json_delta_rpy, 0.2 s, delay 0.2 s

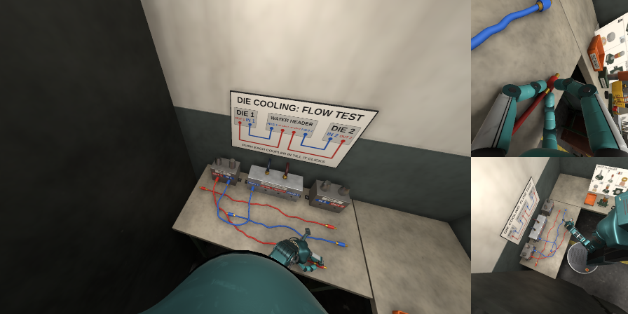R 277 -332 19, -21 -78 -58, -91 -6 41, 16, tips 0 -15 152, 15 9 153, -14 8 153. Base. Camera 109 9 852, 68 7 -73, 10 -99 0

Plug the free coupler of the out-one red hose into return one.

{"arm": {"grip": 0.00, "thumb": {"thumb_x": 0.0, "thumb_y": 2.6, "thumb_z": -0.9}, "index": {"index_x": -3.6, "index_y": -1.8, "index_z": -1.5}, "middle": {"middle_x": 3.7, "middle_y": -1.9, "middle_z": -1.4}}}
